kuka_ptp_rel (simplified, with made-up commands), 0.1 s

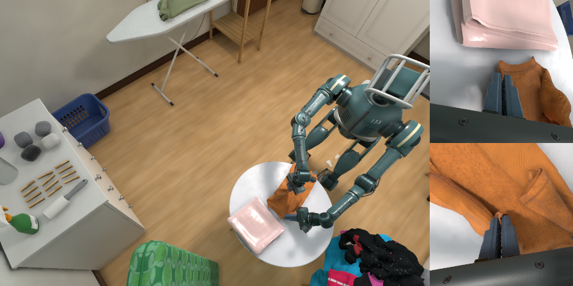R joints 88 1 -99 47 94 -82 70, 581 -14 771, 0 0 -100, 41 91 0, 4. L joints 61 3 -19 29 59 -63 159, 706 75 736, 37 -64 -68, -39 -77 50, 3. Torso joints 261. Base. Camera 1215 -14 2134, -34 -33 -88, -73 68 2

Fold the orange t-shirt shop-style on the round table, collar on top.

R: PTP_REL {A1 -0.29, A2 -1.58, A3 0.15, A4 -1.99, A5 -0.09, A6 -0.09, A7 2.38}
R: GRIP(5.8)
L: GRIP(0.0)
